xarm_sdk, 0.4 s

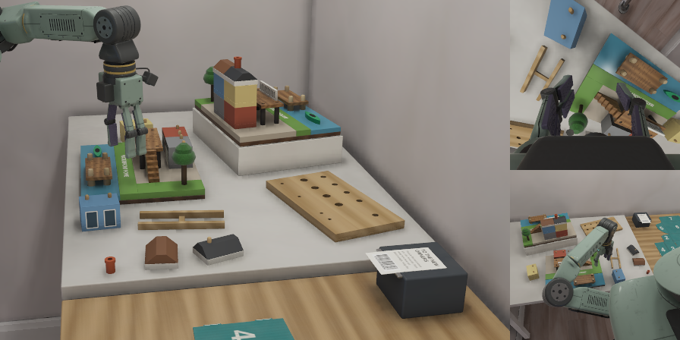R 555 93 131, 1 1 -100, -50 87 1, 72. Base. Camera 485 -1422 645, 21 91 -36, 98 -22 2
arm.set_servo_cartesian([555.2, 93.0, 131.1, 179.7, 0.8, -150.2])
arm.set_gripper_position(513)
base.move(0.0, 0.0, 0.0)

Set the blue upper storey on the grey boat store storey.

arm.set_servo_cartesian([508.0, 10.2, 121.1, 179.8, -0.1, -171.9])
base.move(0.2, -0.1, 0.0)
